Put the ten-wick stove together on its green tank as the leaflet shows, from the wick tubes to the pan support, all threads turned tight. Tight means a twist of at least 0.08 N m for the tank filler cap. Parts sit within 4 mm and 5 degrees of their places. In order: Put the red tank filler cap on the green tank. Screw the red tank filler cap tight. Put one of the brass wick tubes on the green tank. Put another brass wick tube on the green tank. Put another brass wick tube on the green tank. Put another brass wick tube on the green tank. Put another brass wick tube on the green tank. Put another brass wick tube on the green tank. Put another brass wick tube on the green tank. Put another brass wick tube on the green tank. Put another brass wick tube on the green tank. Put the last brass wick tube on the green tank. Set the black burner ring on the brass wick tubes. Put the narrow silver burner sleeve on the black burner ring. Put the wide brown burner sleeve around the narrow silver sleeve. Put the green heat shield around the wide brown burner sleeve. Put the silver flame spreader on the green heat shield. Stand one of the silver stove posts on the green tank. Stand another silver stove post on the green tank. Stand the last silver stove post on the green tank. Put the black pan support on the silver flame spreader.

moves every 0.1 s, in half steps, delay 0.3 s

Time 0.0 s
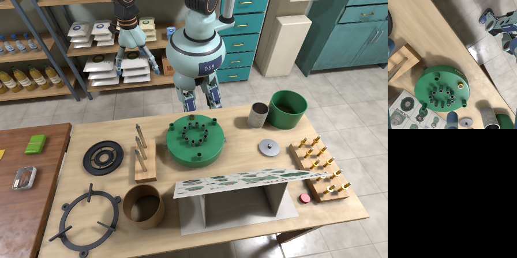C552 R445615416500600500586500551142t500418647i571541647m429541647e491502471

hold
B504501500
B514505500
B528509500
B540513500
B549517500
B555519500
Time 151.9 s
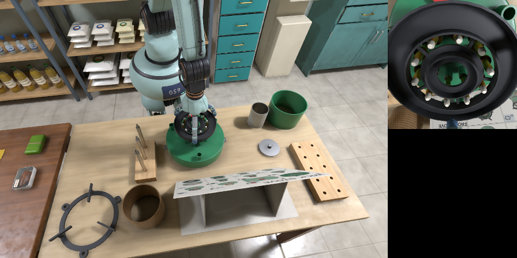C552 R499652373500600500585500448142t500412643i576544643m424544643e486511409

R500510500
R500510500
R500510500
R500508500
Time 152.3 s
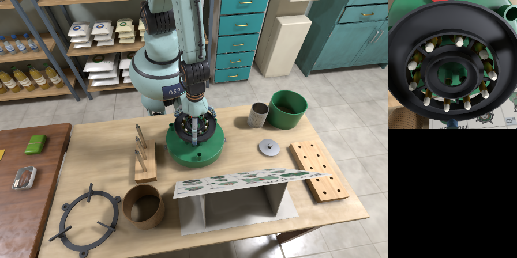C552 R499655373500600500585500448142t500412643i576544643m424544643e487513407

R500504500
hold
hold
R500502500t500508503i488494505m512493505
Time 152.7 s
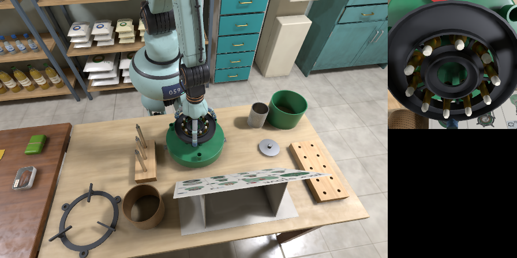C552 R500657373500600500585500448142t500412643i576544643m424544643e487514406

Rt500499500i500500501m500500501
Rt500498499i502501499m498501499
R500498500t500496497i503502497m497502497
R500486500t500492494i507504494m493504494
R500472500i507504494m493504494
R498464502i504503496m496503496
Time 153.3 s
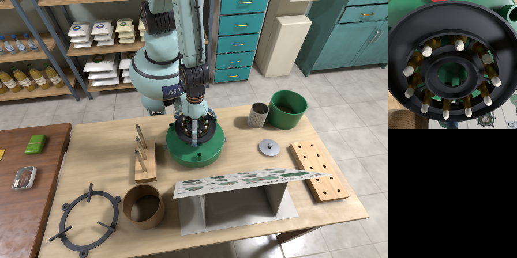C552 R499657373500600500585500448142t500410642i579545642m421545642e487514405

R500464500
R500480500
R500494500
R500500500
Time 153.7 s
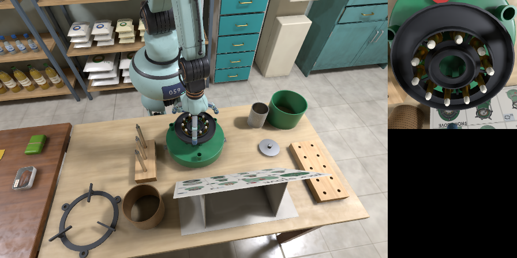C552 R499651374500600500585500448142t500402636i585549636m415549636e486511410

hold
R502498500t500505504i496497504m504497504
R507480503500498500500t500511508i491494508m510494508
R513464506500496500500t500511508i490494508m510494508
R533466514500492500500t500511507i489494507m510494507
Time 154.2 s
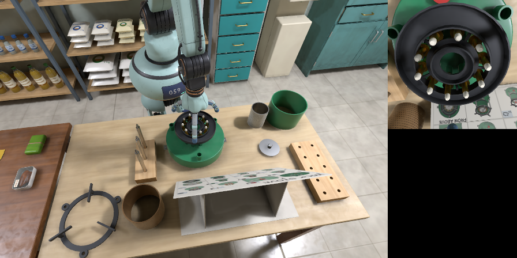C552 R499649373500600500585500448142t500402636i585549636m415549636e485509412

R553476523500488500500t500509504i489494504m510494504
R566490528500486500500t500508502i490494503m510494503
R571500530500486500500t500506500i489494501m510494501
R571508532502486500500t500505500i490494500m510494500
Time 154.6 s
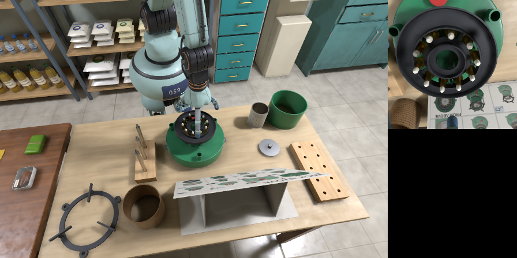C552 R503643375500600500587500451142t500414645i575543644m425543644e484507417

R571508530502486500500t500505500i496498500m503498500
R573508529500484500500t500509500i497499500m503498500
R571510530500484498500t500502501i495497501m505497501
R571510532502484498500t500500499i499499500m502499500
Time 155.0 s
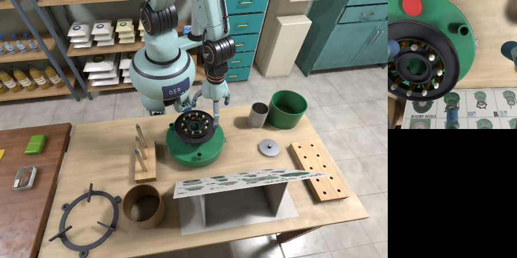C552 R518643381499600500592500460128t500424647i561535647m439535647e491507420

R571508532502486498500t500502499
R573508529500486498500t500502500i499499500m501500500
R573510529500484500500t500508501i490494501m510494501
R573510531500484500500t500501500i500501500m499500500
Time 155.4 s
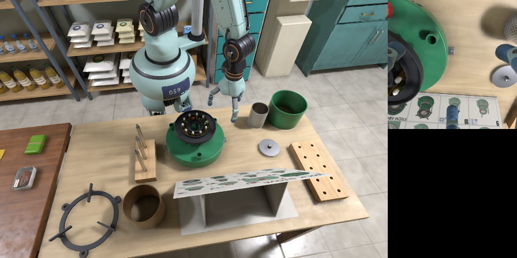C552 R534645388499600500596501471118t500429647i556533647m443533647e499510421

R571510532502486498500t500500499i503502499m497502499
R571512530502484498500
R568516528500484500500
R569522530500486500500
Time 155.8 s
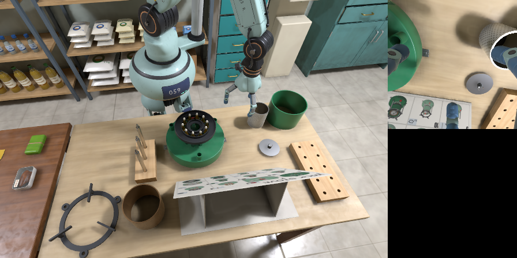C552 R550647395499600499598501483108t500435647i552530648m447530648e508513423

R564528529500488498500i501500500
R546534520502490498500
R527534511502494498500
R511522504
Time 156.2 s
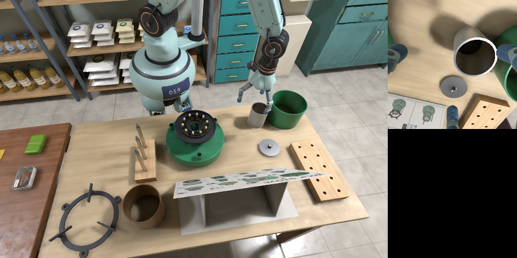C552 R565650401499600499600501494117t500433646i557533646m442533647e518519425

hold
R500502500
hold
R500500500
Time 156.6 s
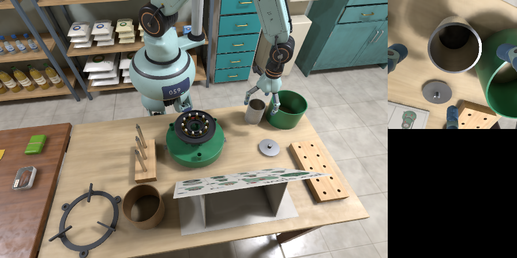C552 R573657404499600500600501499118t500433646i558533647m442533647e525524425

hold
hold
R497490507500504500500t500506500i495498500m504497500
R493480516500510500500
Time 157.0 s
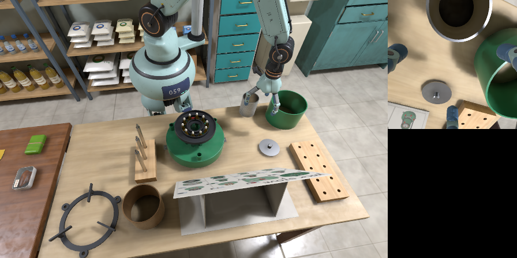C552 R573657404500600500600500499118t500433646i558533647m442533647e525525425

R487482527500520500500i495497500m504497500
R482490536500526500500i497498500m504498500
R481496540500530500500t500501500
R479500542500530500500t500502500
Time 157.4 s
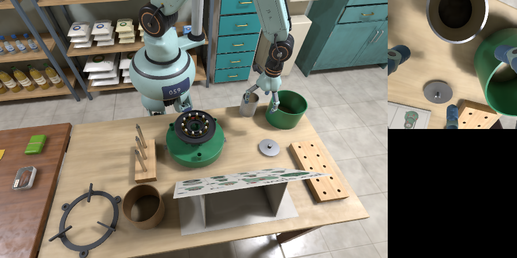C552 R572655406500600500600500495110t500437646i554532646m445531647e523523427

R479506542500530502500i495497500m504498500
R481508538500528502500t500505501i491494500m509495500
R485514531500522500500t500501500i501500500m499500500
R492516520500514500500i504502500m497502500
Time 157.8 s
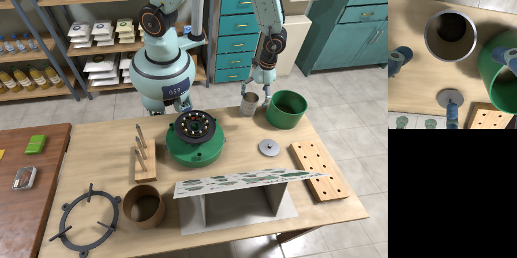C552 R568654414500600500597500474104t500439646i552530646m448530646e521519431

R496512509
Rt500499500
hold
hold
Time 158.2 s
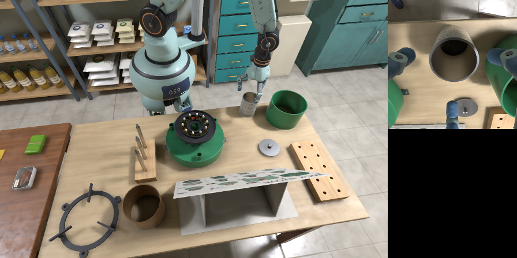C552 R565657421500600499591500458098t500442646i549528647m451528647e522519433

R502528502t500504500i497499500m503498500
R505554503t500510500i490494500m510494500
R504560501500502500500t500503500i496498500m503498500
R502548500t500508500i489494500m510494500
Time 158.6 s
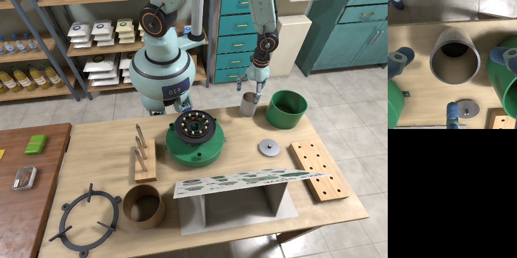C552 R565658421500600499591500458101t500441646i551529646m449529647e522519433

R500526500t500498500i502501500m497502500
hold
Rm495503500
R500500500i503502500
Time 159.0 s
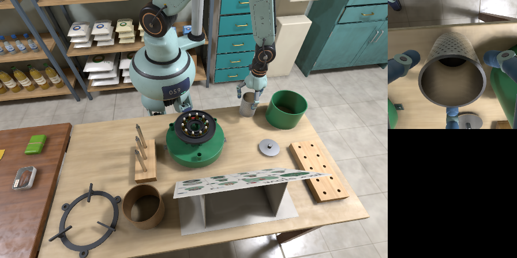C552 R565669422499600500590501457082t500450646i542524647m458524647e530527431

Rt500505500i496498500m504497500
Rm504498500
Rt500505500m504498500
Rt500505500i496498500m504498500
Rt500505500i496497500m504497500
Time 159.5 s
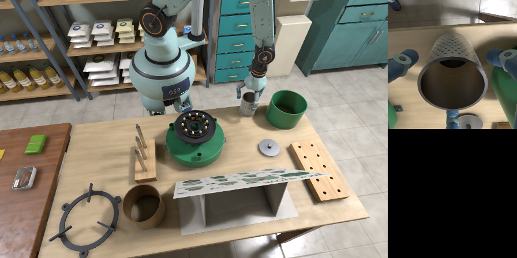C552 R565670422500600500590500457090t500447646i546527647m454527647e530527431

Rt500505500i496497500m504497500
Rt500505500i496498500m504497500
Rt500501500i499500500m505498500
Rt500502500i496498500m504498500
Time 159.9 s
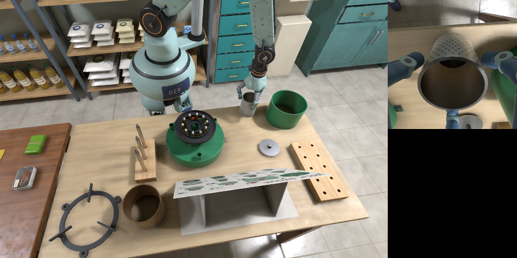C552 R565670422500600500590500457077t500454646i541523647m459524647e530527431

Rt500509499i488493498m512494498
Rt500516497i480488495m519489495
Rt500518495i477487493m522487493
R498496498
R488474490
R472448481t500516496
R453434468502500500500
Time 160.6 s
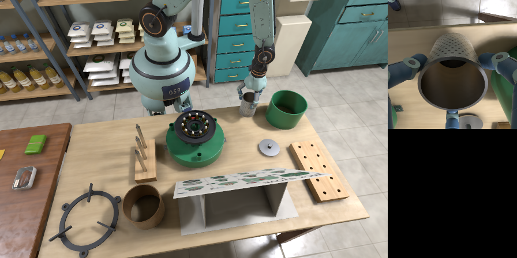C552 R565670422500600500590500457070t500458647i538522647m463521647e530527431

R439432454
R431432448500500500500
R429438448
R427440448
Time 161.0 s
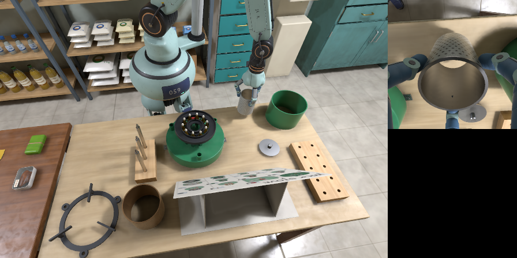C552 R560660418500600500590500457070t500458646i538522646m463521647e522520430

R425440445
R425440445i479486494m521488494
R427442446
R427442445
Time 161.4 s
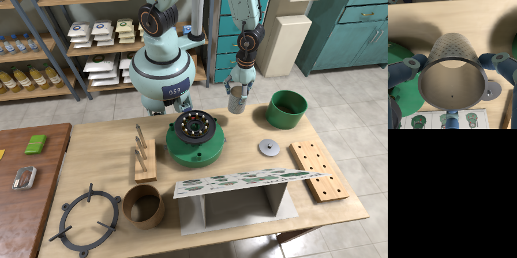C552 R544646406501600500590499457070t500458646i538522646m463521647e504509429

R424444443
R424448441
R422456439
R422470441
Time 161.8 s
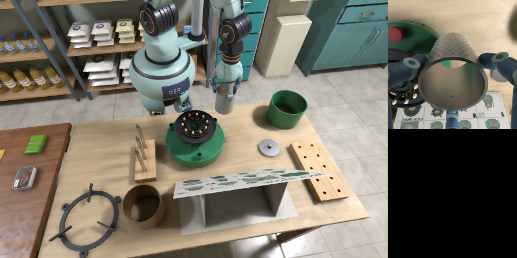C552 R528633394501600500590499457070t500458646i538522647m463521647e488502432

R424486443
R436510451
R455536464
R473550477
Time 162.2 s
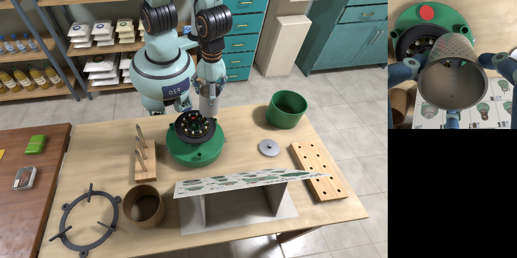C552 R511624382501600500590499457070t500458646i538522647m463521647e479499434

R488550490
R495530497
hold
hold
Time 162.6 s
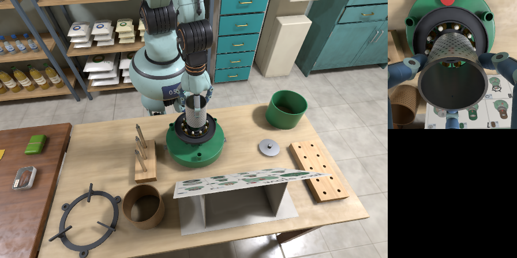C552 R500630374500600500590500457070t500458646i538522647m463521647e478501427

hold
hold
R500502502
R500506502
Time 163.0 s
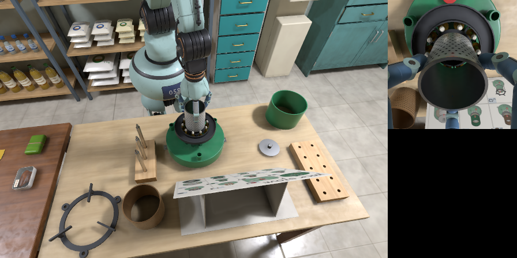C552 R499634373500600500590500457070t500458646i538522647m463521647e480503424

R500508500
R500508500
R500508500
R500508500
R500508500
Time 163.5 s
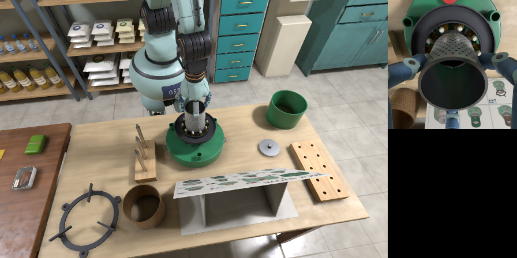C552 R499635373500600500590500457070t500458646i538522647m463521647e480503423

R500508500
R500510500
R500508500
R500504500
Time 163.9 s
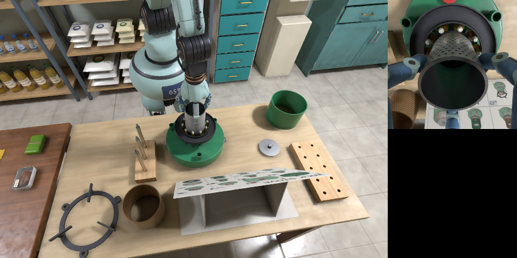C552 R499637373500600500590500457070t500458646i538522647m463521647e481504422

R500500500
hold
hold
hold
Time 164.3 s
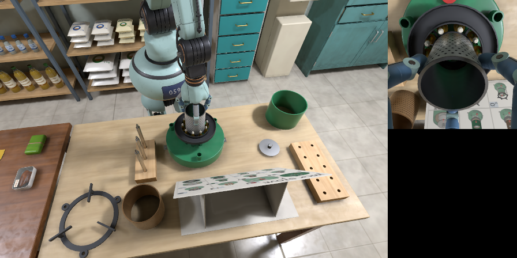C552 R499638373500600500590500457070t500458646i538522647m463521646e481504421

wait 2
R498500500t500513497i483489495m517490495
Rt500505499i493496499m507496499
Rt500499500i501500500m499500500
R500496500t500497500i502502500m497501500
R500470500t500496500i504502500m496502500
R500442500t500485500i513508500m487508500
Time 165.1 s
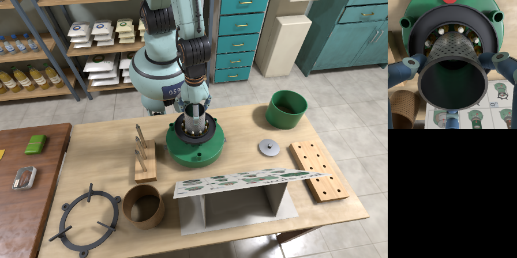C552 R499638373500600500590500457071t500457646i539522647m462522647e481504421

R497434496t500475500i522513500m478513500
R492440487t500468500i526515500m474515500
R482458467t500481500m481511499
R469480443t500491500i508505499
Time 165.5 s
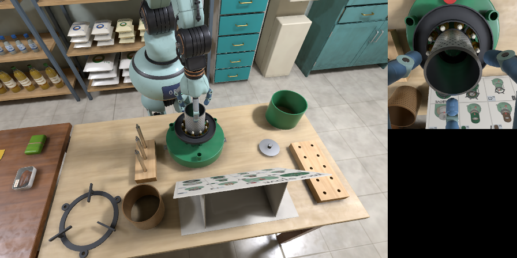C552 R499630373500600500590500457093t500446647i548527647m453527647e479502426

R457504425t500497500
R451516411t500498500
R451524410
R448526408
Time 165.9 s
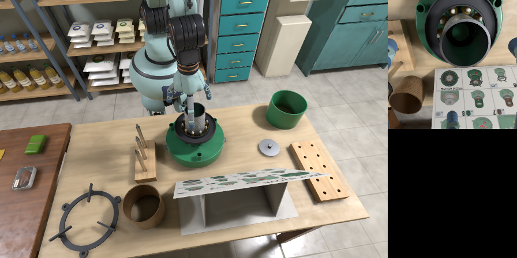C552 R494622364500600500590500457142t500420647i570540647m430540647e476501428

R448526408
R449526410
R446526408498502500500
R448526408
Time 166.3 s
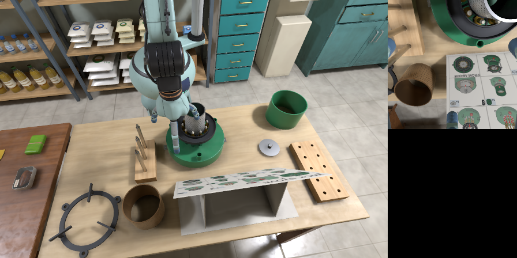C552 R482627345500600501590500457142t500419647i570540647m430540646e475507412

R451530411
R449534410
R451542411
R454548419
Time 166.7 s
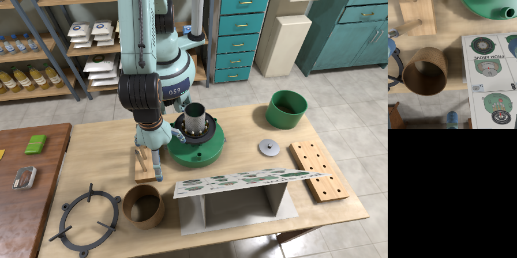C552 R471633325500600501590500456142t500419647i570540647m430540646e471517397

R460562428
R467572441
R481568463
R492556481
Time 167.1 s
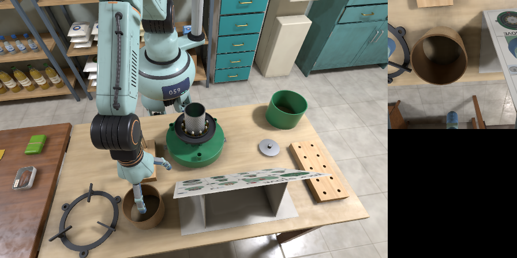C552 R460642307500600501590500456142t500419647i570540647m430540646e466532382

R499534494
hold
hold
hold
